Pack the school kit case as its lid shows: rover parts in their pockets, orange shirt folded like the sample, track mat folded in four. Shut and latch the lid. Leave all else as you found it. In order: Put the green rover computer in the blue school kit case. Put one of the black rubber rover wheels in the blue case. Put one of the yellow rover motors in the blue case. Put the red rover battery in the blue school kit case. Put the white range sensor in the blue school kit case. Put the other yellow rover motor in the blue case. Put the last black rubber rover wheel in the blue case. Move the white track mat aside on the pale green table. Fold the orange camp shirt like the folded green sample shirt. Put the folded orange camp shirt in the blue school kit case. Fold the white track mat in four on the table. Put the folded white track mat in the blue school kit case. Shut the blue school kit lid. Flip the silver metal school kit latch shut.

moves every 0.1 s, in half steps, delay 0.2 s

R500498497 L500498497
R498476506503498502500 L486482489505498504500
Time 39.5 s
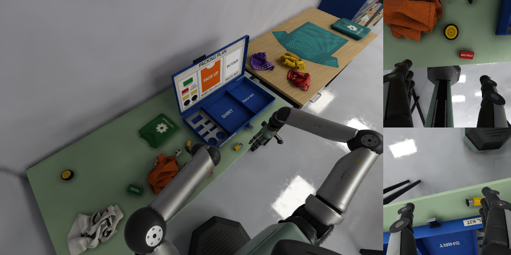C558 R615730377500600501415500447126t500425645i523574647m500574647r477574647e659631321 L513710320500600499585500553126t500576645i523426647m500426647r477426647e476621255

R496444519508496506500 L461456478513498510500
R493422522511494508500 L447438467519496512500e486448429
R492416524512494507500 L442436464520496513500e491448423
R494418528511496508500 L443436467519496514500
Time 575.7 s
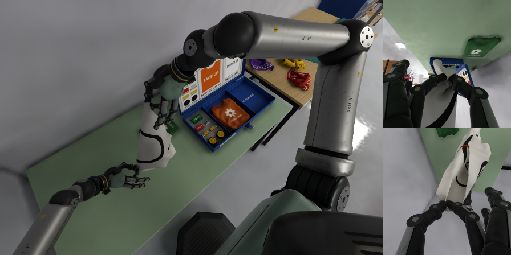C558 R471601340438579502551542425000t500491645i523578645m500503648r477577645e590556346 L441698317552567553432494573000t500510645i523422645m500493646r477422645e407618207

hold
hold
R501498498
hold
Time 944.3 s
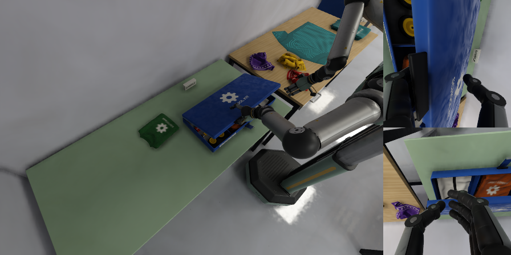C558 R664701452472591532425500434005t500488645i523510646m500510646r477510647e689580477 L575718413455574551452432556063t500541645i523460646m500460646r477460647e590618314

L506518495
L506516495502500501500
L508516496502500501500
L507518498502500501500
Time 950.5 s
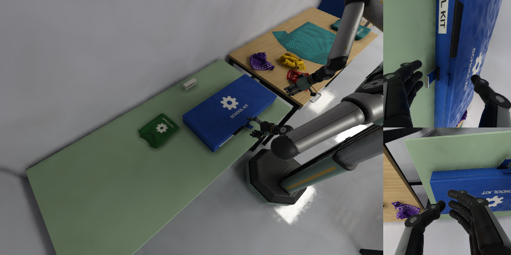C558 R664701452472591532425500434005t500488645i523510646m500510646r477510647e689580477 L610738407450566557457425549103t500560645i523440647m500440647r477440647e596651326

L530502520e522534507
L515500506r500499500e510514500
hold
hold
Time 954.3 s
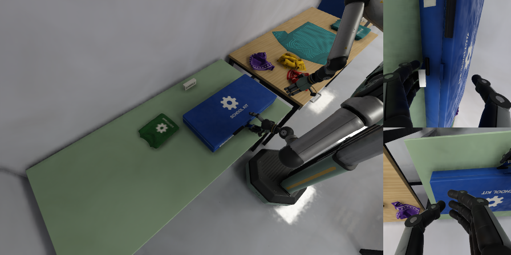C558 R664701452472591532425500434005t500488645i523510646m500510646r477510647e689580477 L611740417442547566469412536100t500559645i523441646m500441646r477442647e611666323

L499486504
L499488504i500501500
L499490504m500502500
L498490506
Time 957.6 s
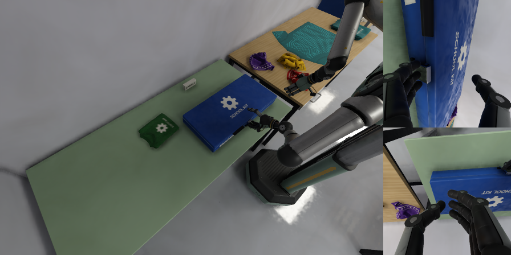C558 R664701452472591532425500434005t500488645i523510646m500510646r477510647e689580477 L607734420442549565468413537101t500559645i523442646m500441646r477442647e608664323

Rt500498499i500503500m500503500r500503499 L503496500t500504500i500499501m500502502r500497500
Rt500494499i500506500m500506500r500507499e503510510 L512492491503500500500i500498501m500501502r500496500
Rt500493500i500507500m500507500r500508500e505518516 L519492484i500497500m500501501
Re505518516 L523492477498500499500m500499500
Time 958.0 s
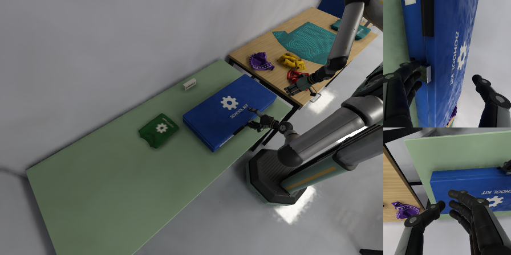C558 R664701452472591532425500434009t500486645i523513646m500513646r477512646e689581478 L608734420442548566468412536103t500562645i523441647m500441648r477440647e609664322

R504496498t500498500i500502500m500502500r500502500 L521490473497500498500t500503500i500496500m500495499r500498500
R506492499498500499500t500496500i500504500m500504500r500503500 L511488468496500495500t500506500i500493500m500492499r500495500
R508488499497500498500t500493500i500507500m500506500r500506500 L505486464493500492500t500508500i500491500m500489499r500492500
R507488500497500498500t500490500i500510500m500509500r500509500 L502486461492500494500t500507501i500490500m500492500r500490500
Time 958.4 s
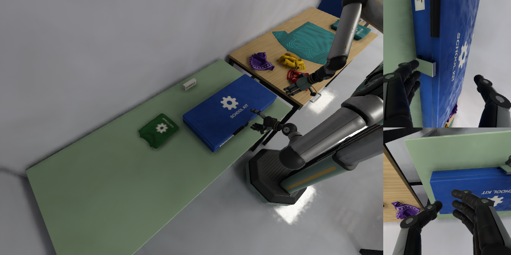C558 R664700452473591531425500434019t500481645i523518646m500518646r477518646e690583481 L611732414444551565466414538111t500565645i523436647m500437647r477436647e609661319

R507488500497500498500t500489500i500511500m500511500r500511500 L502486464492500494500m500492500
R509488502497500498500t500488500i500511500m500512500r500512500 L505486464492500494500t500505499m500496500
R510488500497500498500t500499500i500500501m500501500r500501500 L503486467492500494500
R510488500495500496500t500499500i500501500m500501500r500501500 L497486470495500494500
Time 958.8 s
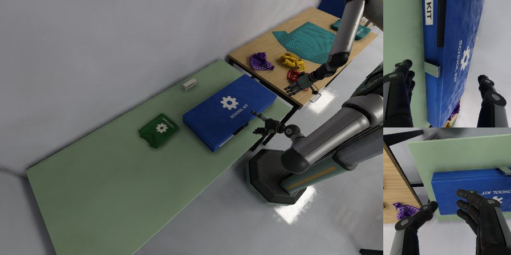C558 R665698453475592529425500434043t500470645i523530647m500530647r477530647e693580483 L611729406446558561461419543126t500573646i523426647m500426647r477426647e606654313

R510488500495500496500t500497500i500503500m500502500r500502500 L494486475496500495500
R507490500495500496500t500492500i500507500m500507500r500507500 L493486477495500496500t500501500
R507490500495500496500t500490500i500510500m500510500r500510500 L493486477495502496500
R508490499497500498500t500488500i500511500m500511500r500511500 L493486477495500496500
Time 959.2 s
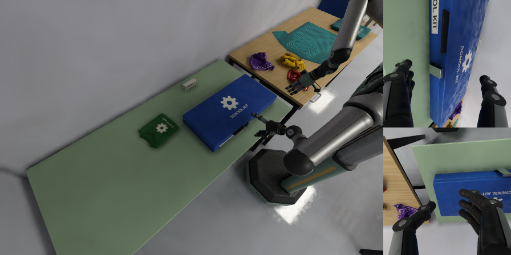C558 R667695452477594526425500434049t500466645i523533647m500533647r477533647e697578486 L610727400449563559458422547126t500576645i523426647m500426647r477426647e603646309

R510490500498500496500t500488500i500512500m500512500r500512500 L493486477495500496500
R510490500496500495500t500487500i500512500m500512500r500512500 L493484477495500496500
R509490502495500496500t500488500i500511500m500512500r500512500 L492484474495500496500
R509490502497500498500t500488500i500511500m500511500r500511500 L493486477495500496500
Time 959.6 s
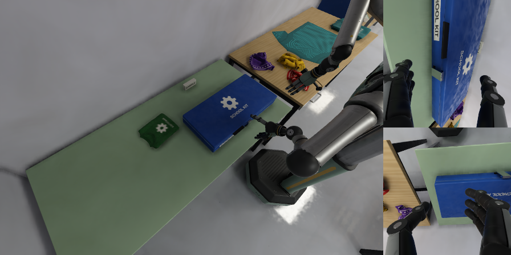C558 R668694452480595523425500434076t500453645i523547647m500547647r477547647e699577488 L607724394451566556456425550126t500576645i523426647m500426647r477426647e601637305

R507490500497500498500t500488500i500511500m500511500r500511500 L496488482497500498500
Rt500487500i500511500m500511500r500511500 L499492492498500499500
Rt500487499i500511499m500511499r500511499
Rt500490500i500510500m500509500r500510500
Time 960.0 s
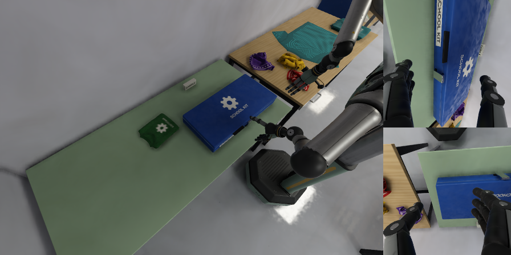C558 R669692453482596521425500434104t500439646i523561647m500561647r477561647e702576490 L606722390452569555454428552126t500576645i523426647m500426647r477426647e600630303

Rt500489499i500510499m500507500
Rt500493500m500506500r500506500
Ri500503500m500504500
R504500501t500498500 L504500498
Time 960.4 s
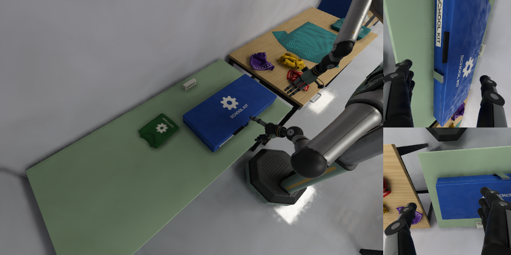C558 R669692453482596521425500434126t500426645i523573646m500572647r477572647e702576490 L605722390452569555454428552126t500576645i523426647m500426647r477426647e600630303

R503502502
hold
hold
hold
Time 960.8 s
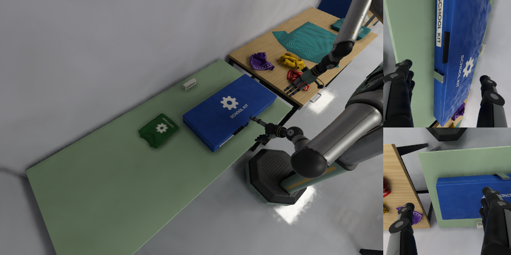C558 R669692453482596521425500434126t500424645i523574647m500574647r477574647e702576490 L606722390452569555454428552126t500576645i523426647m500426647r477426647e600630303

hold
hold
hold
hold
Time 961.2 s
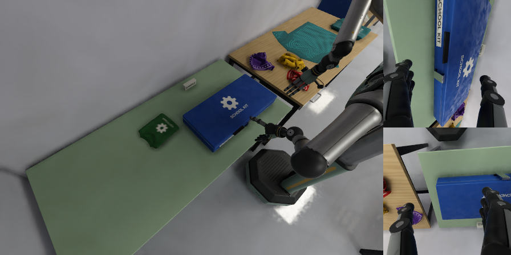C558 R669692453482596521425500434126t500424645i523574647m500574647r477574647e702576490 L606722390452569555454428552126t500576645i523426647m500426647r477426647e600630303

R503498500
hold
hold
hold
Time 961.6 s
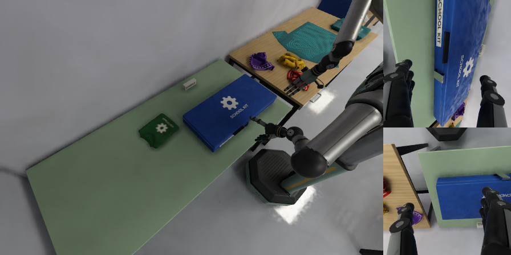C558 R669692453482596521425500434126t500424645i523574647m500574647r477574647e702576490 L606722390452569555454428552126t500576645i523426647m500426647r477426647e600630303

done
